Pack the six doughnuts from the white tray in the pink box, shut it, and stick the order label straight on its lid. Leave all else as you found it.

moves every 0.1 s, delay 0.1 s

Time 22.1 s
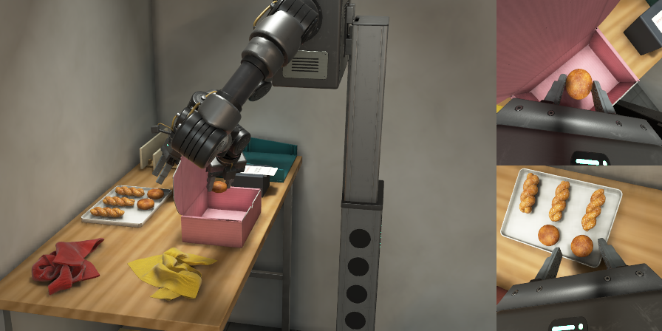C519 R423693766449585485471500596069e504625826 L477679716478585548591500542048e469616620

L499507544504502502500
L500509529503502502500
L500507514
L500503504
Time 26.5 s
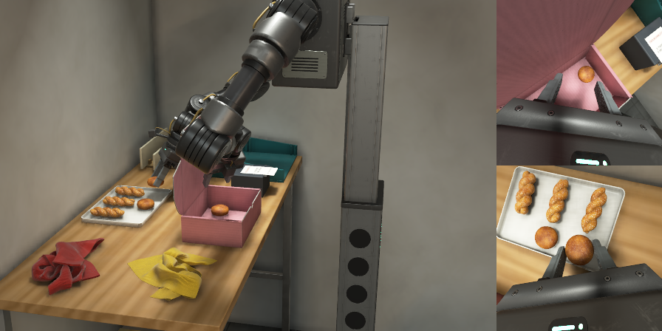C519 R422692767449585487475500597050e503625825 L474677713473582550587497550061e475615611

R515480520501519501500 L491497444500495499496
R522483526500520501500 L491498444500495499500e517463454
R531485532500519501500 L489499444500495498500
R540487533500517501500 L487499445501495498500
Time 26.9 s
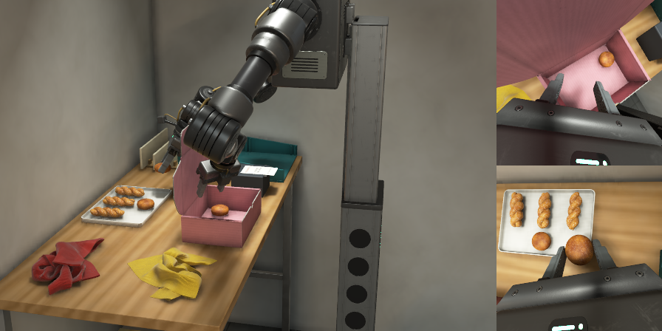C519 R430685777446584501501499600050e512628830 L470676690472583548583495556057e481600592

R547490529500513500500 L485500446501495498500
R552492523500509500500 L483500446500495497500
R555494512499505499500 L478499447500495497500
R555496503 L474500449500494496497
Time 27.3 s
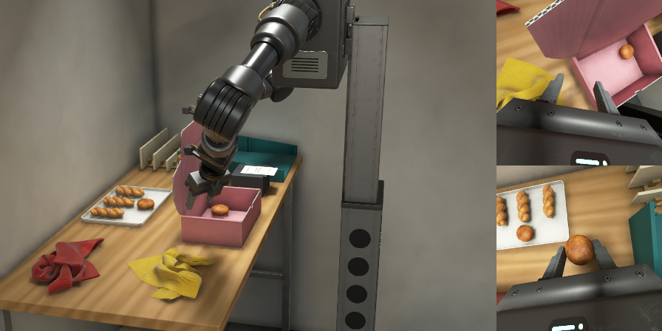C519 R451681786447584508516500599050e528629840 L463676668472583547578492562057e488584580

R554498490499499498500 L468500453500493496500
R550498479498498498500 L463500459501492495500
R544499466498497497500e477488505 L456501469501491494497
R539500458499497497500e474498489 L450501479501490493500
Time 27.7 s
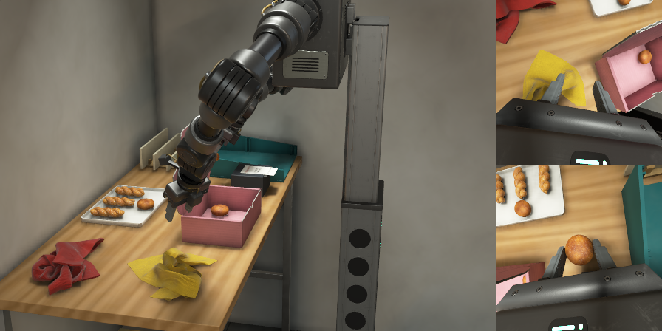C519 R471679779449586506514502599050e526623847 L449676651472585545570486570051e489576577

R533500451499497497500e482514471 L447501498500489493497
R526499448499497497500e491524461 L448501515500488493500
R523500445499498497500e497528454 L454502530500488495500
R519500445499499496500e499527450 L461503539499489496500
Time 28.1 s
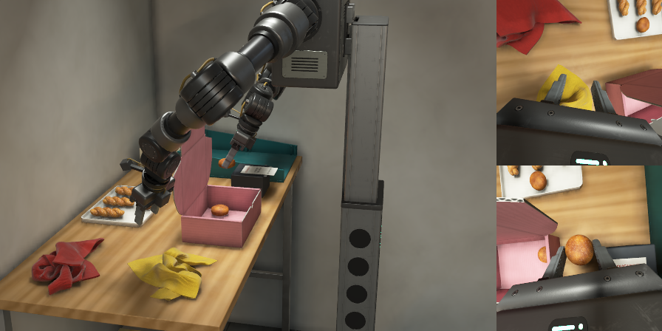C519 R483679758452588503511503599050e521630833 L428677655473587542557479580048e477581585

R516499444499499496500e499525446 L467504545499490498500
R514499444500500496500e499521444 L469505547499490499500e464519538
R512499444500500497500e499517442 L472507548498491500500
R511500443500501496500e500513440 L473508549498491501500
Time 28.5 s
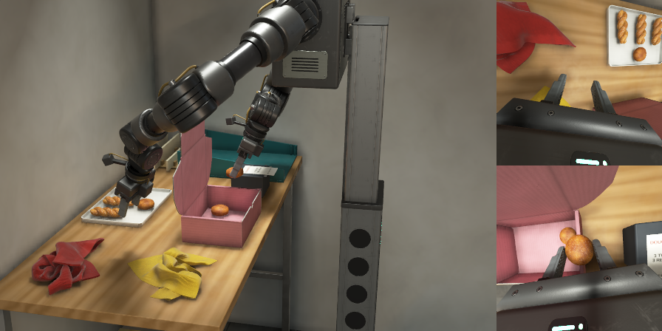C519 R489679735457590502511502599050e520639810 L415679674470588536544479587048e463589600

R509502445500502496500e501510441 L476510549498491501500
R509504446500503495500e503507442 L476510550498491502500
R507508458501503495500 L476510550497491503500
R505511472501503495500 L477511550497491503500
